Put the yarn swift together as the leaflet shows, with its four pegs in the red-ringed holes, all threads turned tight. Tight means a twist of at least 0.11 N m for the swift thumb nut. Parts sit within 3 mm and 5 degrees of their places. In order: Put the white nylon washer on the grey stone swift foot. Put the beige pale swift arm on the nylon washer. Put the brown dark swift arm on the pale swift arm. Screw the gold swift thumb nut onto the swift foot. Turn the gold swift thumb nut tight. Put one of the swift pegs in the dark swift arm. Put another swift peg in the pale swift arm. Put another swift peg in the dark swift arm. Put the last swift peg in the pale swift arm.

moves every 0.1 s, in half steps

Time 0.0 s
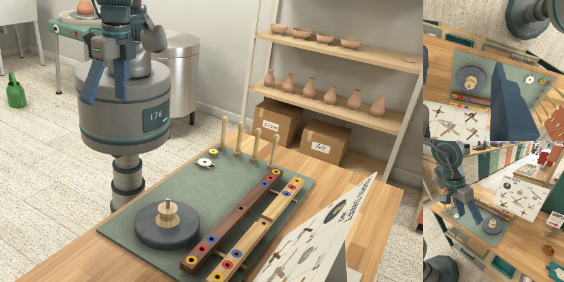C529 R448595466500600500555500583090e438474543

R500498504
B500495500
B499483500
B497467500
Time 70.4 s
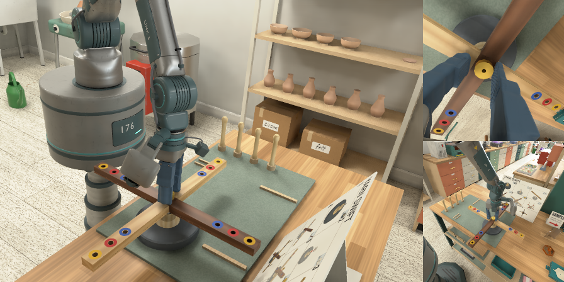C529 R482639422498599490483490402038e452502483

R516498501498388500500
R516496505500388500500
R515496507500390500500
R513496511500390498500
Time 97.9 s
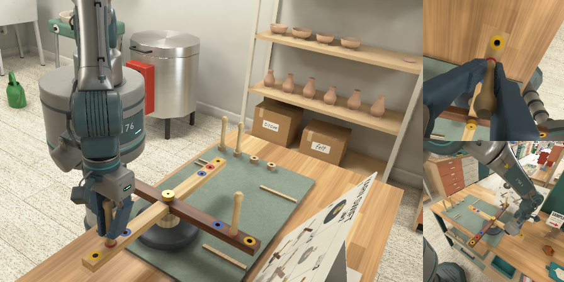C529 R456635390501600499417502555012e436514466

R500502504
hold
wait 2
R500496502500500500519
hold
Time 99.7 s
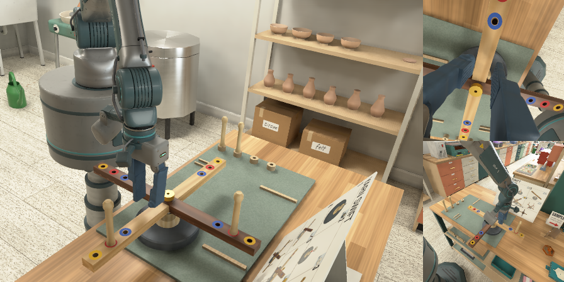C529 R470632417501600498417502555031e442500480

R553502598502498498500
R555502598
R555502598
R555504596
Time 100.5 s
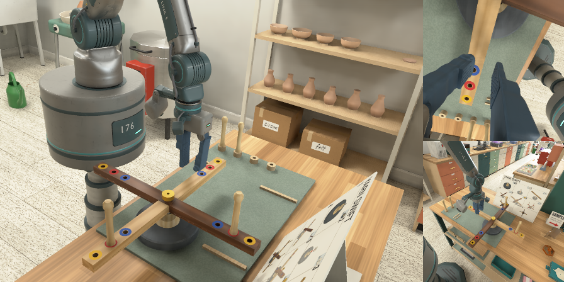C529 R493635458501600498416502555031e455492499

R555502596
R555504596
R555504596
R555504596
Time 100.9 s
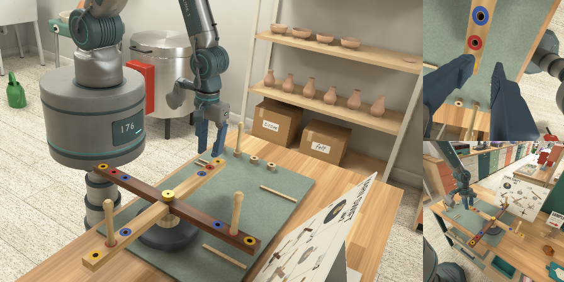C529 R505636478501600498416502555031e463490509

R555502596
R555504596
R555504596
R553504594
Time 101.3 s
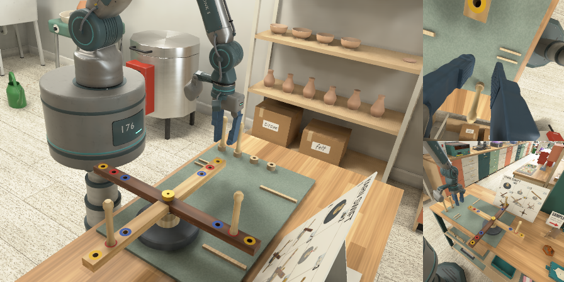C529 R517637499501600498416502555031e470490520

R546502582
R535502563
R523500540
hold
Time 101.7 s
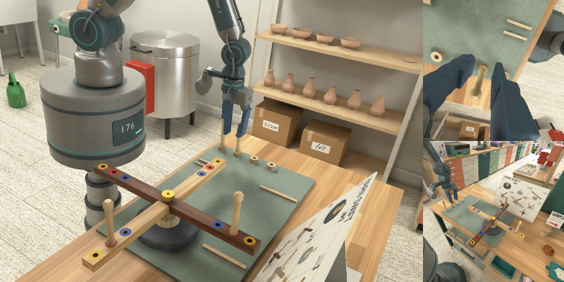C529 R523638511502600499416502555031e474491528

R500498502
hold
hold
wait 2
R496498498
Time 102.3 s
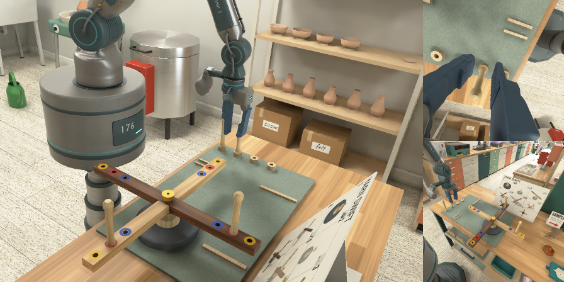C529 R523638511502600499416502555031e474492528

hold
hold
hold
R507510511
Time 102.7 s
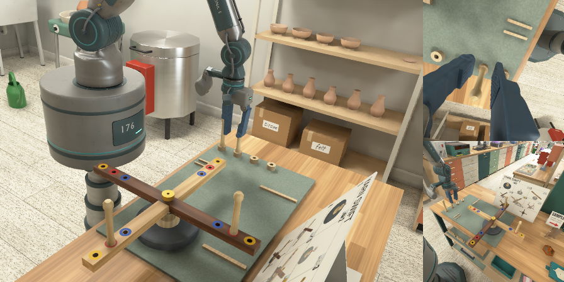C529 R523638510502600499416502555031e474492527

R516524521
R522536528
R522542530
R520542528498500498500
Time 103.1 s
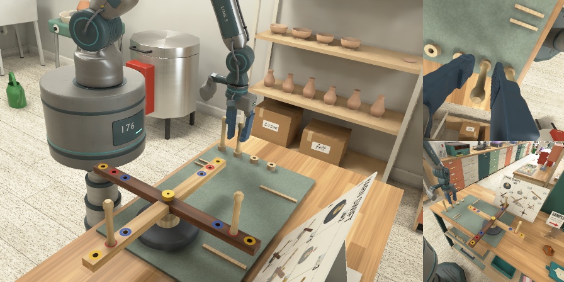C529 R528645515502600499416502555031e481497529

R516538523
R515528513
R514518503
hold
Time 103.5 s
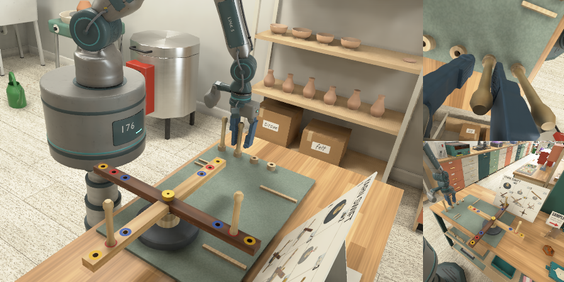C529 R531652519502600498416503555031e487502531

hold
hold
R498498500
R498498500500500500469
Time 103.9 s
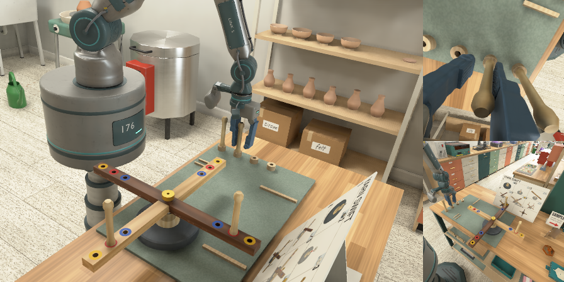C529 R532652519502600498416503555031e487502530

hold
hold
hold
R498496500
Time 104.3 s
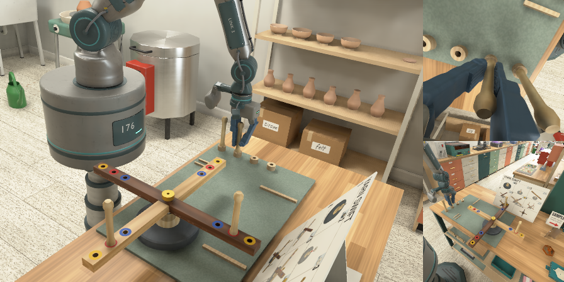C529 R532652519502600498416503555012e487503531

R498486500
R494474498
R485464491
R471460482
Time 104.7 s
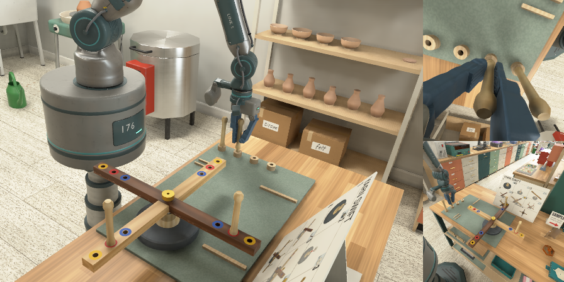C529 R532649518503600498416503555012e484499531

R449464464
R430468448
R418474440
R415476437500502500500
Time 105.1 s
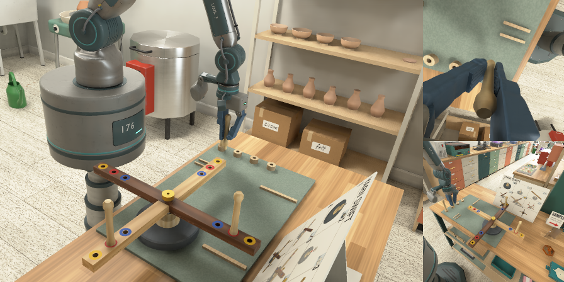C529 R520642510503600499416503555012e474492525

R412480439
R412482439
R413482437
R413482437
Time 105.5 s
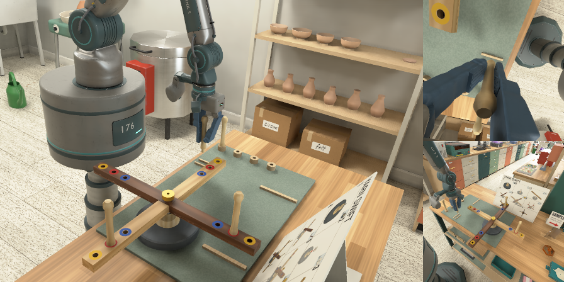C529 R500638495504600499417503555012e463487517

R413482437
R413482437
R413482437
R412482439
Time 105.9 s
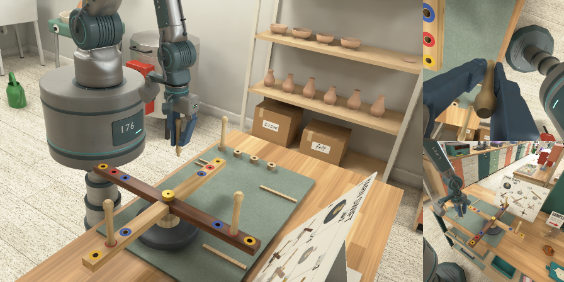C529 R482634481504600499417503555012e451483511

R412482439
R415482437
R415482437
R415482437
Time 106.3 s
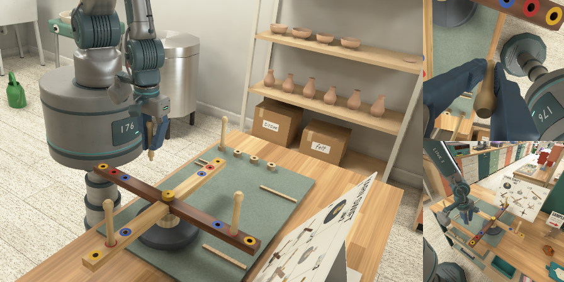C529 R464631467504600499417503555012e439481506

R414482439
R418482442
R433486453
R452490466
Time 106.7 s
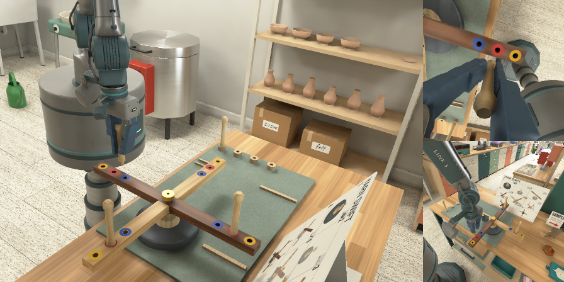C529 R447628455504600499417504555012e430481502

R475494484
hold
hold
hold
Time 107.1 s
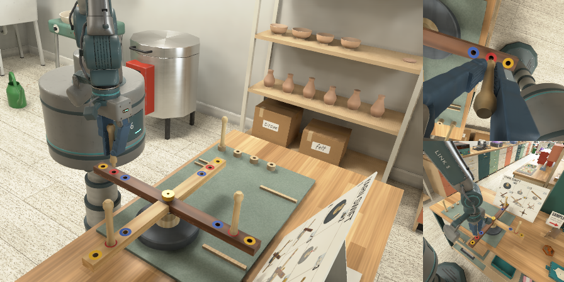C529 R444627453502600499417503555012e428481502

hold
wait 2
R502498504
hold
hold
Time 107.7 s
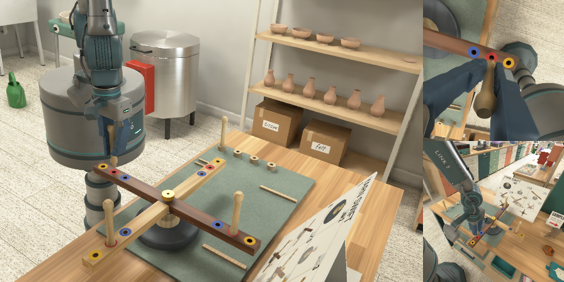C529 R445627453502600498417503555012e428481502

hold
R498504500500500502500
R496510498
R498512498
R498510500
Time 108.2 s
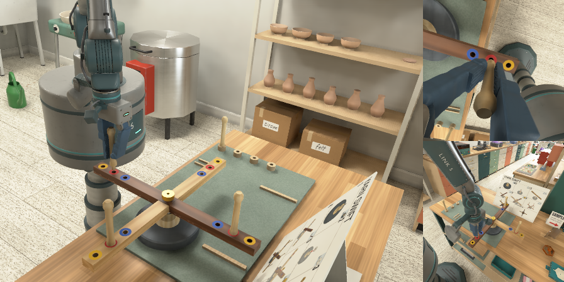C529 R444629452502600499417502555012e429482500

R500508502
R500506504
R500504504
R498502504
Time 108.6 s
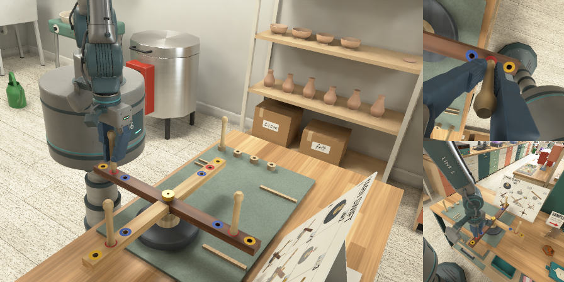C529 R444631452502600499417502555012e430483498

R500504502
R500506502
R500506502
R498506504
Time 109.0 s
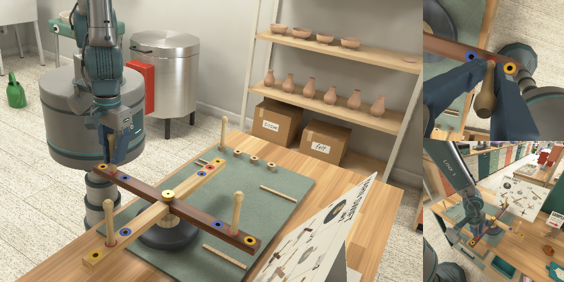C529 R444633452502600499417502555012e430484497

R498506504
R500506504
hold
hold
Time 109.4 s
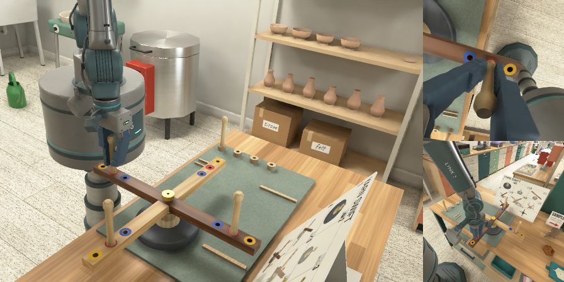C529 R444635452502600499417502555012e430485495

R500498502
hold
R500498502500500500518
hold
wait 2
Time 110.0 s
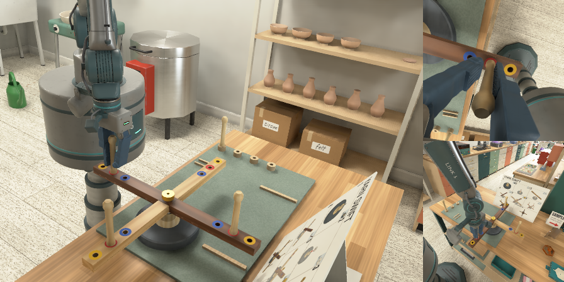C529 R444635452502600499417502555018e430485495

hold
hold
R500496506
R502490520
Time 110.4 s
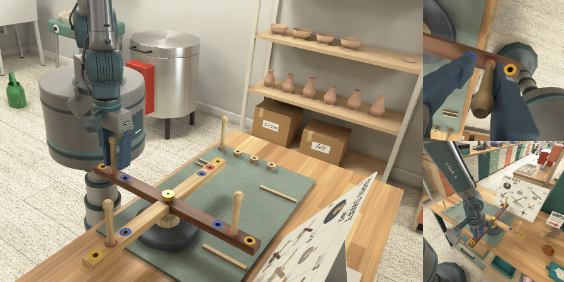C529 R444635452502600499417502555030e430485495

R507484537
R524482552
R541484563
R559490569
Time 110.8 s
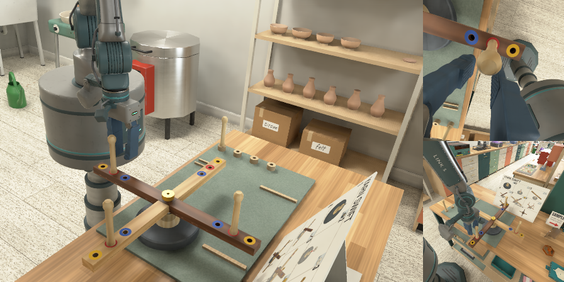C529 R449632462501600498417502555030e433481503

R571498570
R577506572
R577508572
R577506572
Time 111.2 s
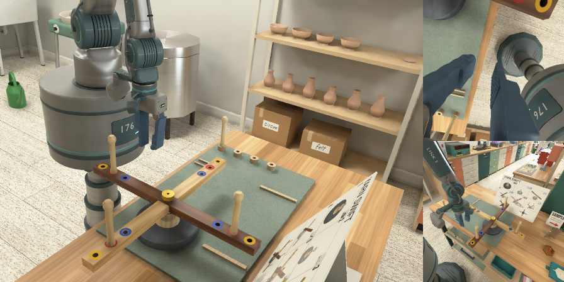C529 R465633477501600498417502555030e442481510

R577506572
R577508572
R577508572
R577508572
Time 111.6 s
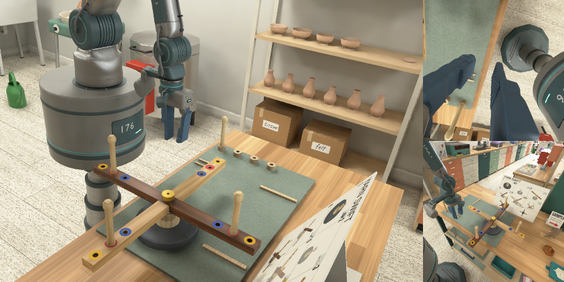C529 R481634492501600498417502555030e452482517

R577508572
R579508572
R577508570
R575506568
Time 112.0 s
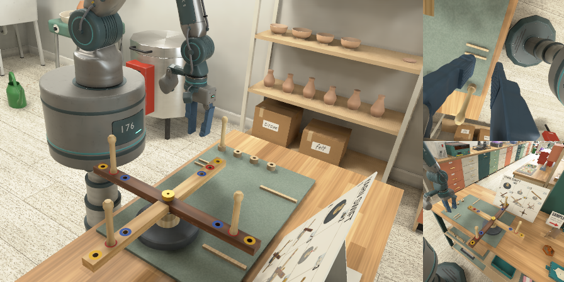C529 R497636507501600498417502555030e462484525

R571506566
R558506555
R541504539
R521502520
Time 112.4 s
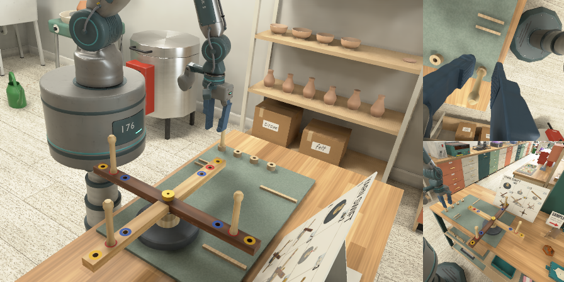C529 R510638518501600498417502555030e469487532

hold
R500498500
hold
R500500502
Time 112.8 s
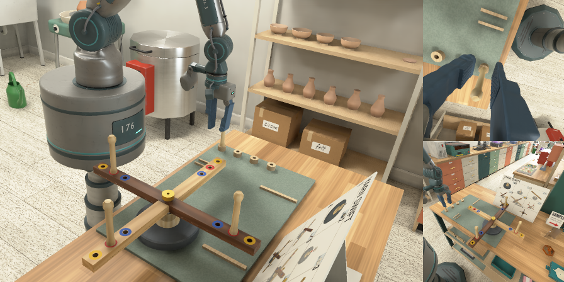C529 R511638519502600499417502555030e470487532

R505510510
R513522519500498498500
R518534527
R522542530
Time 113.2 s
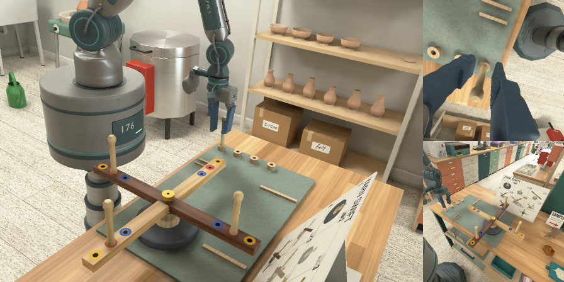C529 R514643523502600499416503555030e475491533

R520542528
R518538521
R515526511
R512516503
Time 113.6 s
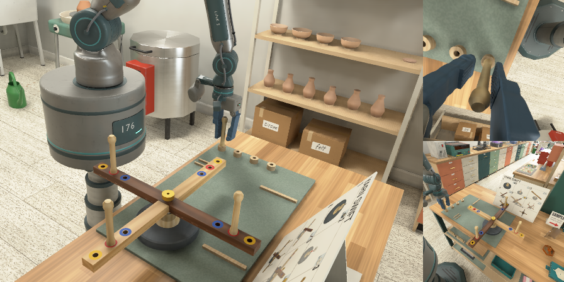C529 R518651527502600499416502555030e483497535

R506506500
hold
hold
hold
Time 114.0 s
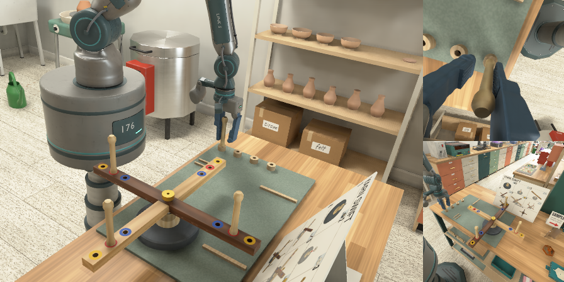C529 R519652528502600499416503555030e484498535

hold
hold
R496498498
R496498496
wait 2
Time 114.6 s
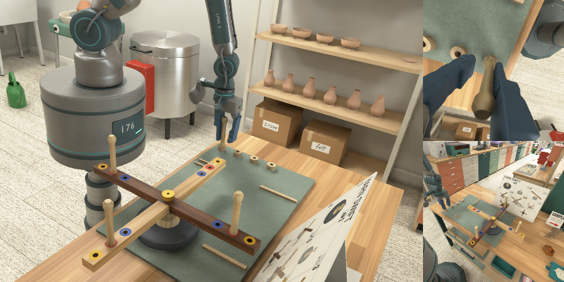C529 R519652527502600499416503555030e484498535

hold
R496496500500500500470
hold
hold
R498498500
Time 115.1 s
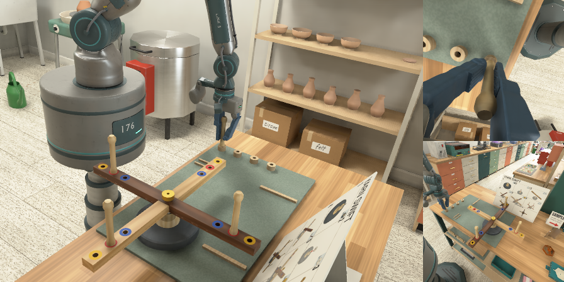C529 R519652527502600499416502555013e484498535

hold
hold
R498492500
R498480500
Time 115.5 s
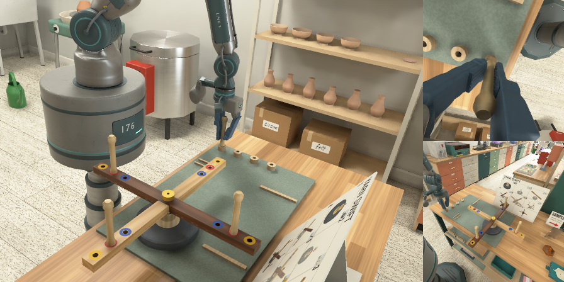C529 R519652527502600499416502555012e484498535

R494468494
R492458479
R487454455
R486452427
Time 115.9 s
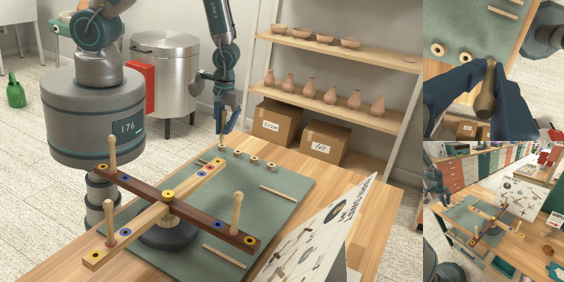C529 R517643521502600499416502554012e477493533

R481454406
R478458400
R478462398
R478464398
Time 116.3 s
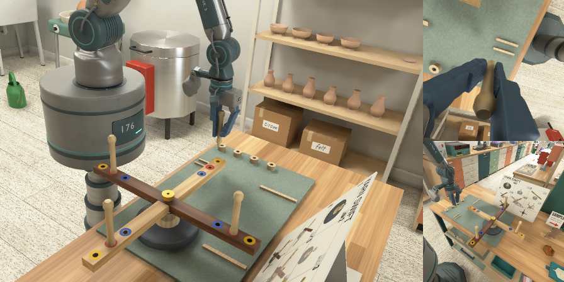C529 R514635499503600500416502555012e468489523

R480462396
R478464398
R478468398
R480472398498502500500
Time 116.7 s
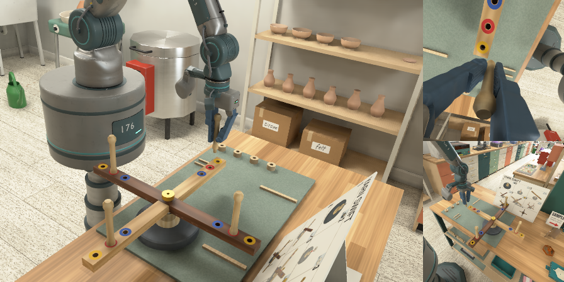C529 R510628477503600500416502555012e462487514

R483480412
R485494435
R491504463
R497502486
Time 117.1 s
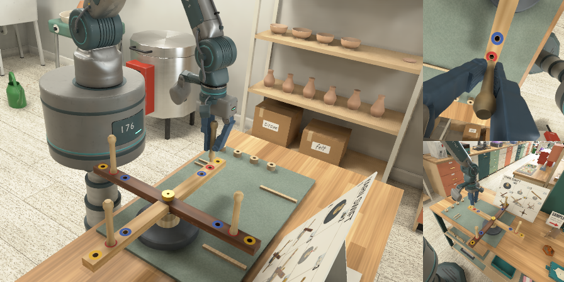C529 R507627465503600500417502555012e459489507

hold
hold
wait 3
R500498504
hold
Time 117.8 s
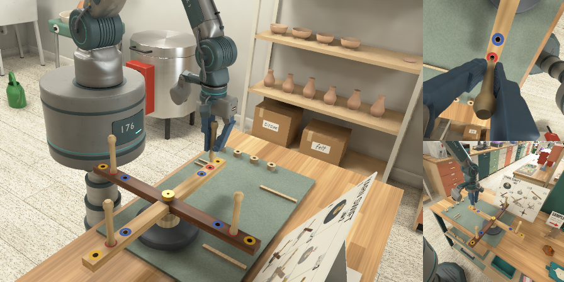C529 R507627465503600499417503555012e460489507

hold
hold
R496508500
R494516496500498502500
